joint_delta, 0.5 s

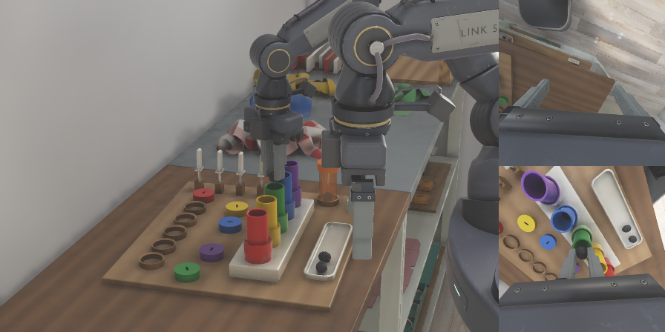R joints -9 31 0 93 -23 61 -27, 489 -179 161, 0 0 -100, -75 67 0, 18. L joints 10 -1 -3 91 -20 85 -12, 360 381 325, 0 0 -100, 0 100 0, 110. Torso joints 586. Base. Camera 415 1267 758, 8 -92 -37, -100 -7 -2

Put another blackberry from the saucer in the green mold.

R504510497512495477503499 B500500500
